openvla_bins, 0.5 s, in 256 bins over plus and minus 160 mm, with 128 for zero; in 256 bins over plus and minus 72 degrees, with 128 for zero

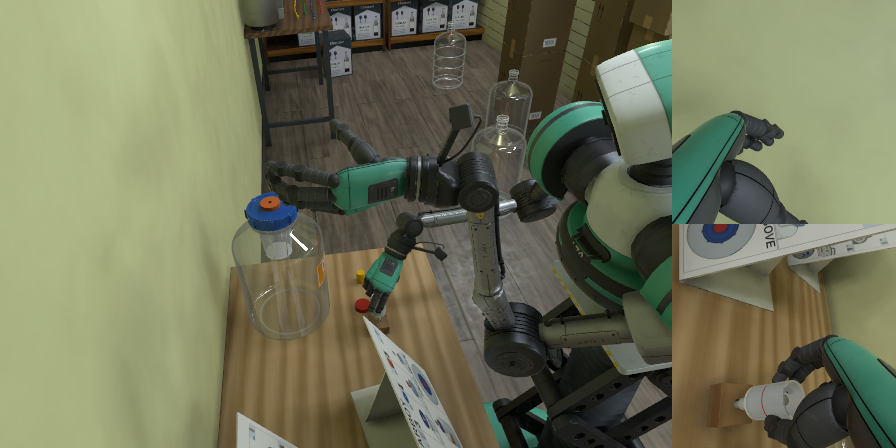R 111 202 1314, -21 69 69, -42 58 -70, 28, tips 15 26 124, 24 69 125, 7 69 125, -10 41 58, -21 40 52. L -39 -100 665, -73 -50 46, 68 -58 45, 96, tips 15 12 123, 21 -106 124, 4 -106 125, -13 -107 122, -28 -104 102. Base. Camera 1763, -7 -78 -62

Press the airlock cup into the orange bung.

113 74 88 128 129 129 36 128 127 129 128 128 128 129 128 129 127 129 127 128 129 127 128 128 128 128 128 128 255 128 128 128 128 128 128 128 128 128 128 128 128 128 128 128 128 128 128
